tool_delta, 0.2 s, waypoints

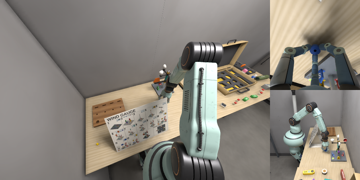R 275 741 466, 0 100 0, -43 0 90, 26, tips 0 -21 146, 19 10 146, -18 10 146. Base. Camera 771, 0 78 62, 100 0 0

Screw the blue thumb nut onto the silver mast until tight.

R499504454500500481486t500507497i491496496m509495496 B500500500
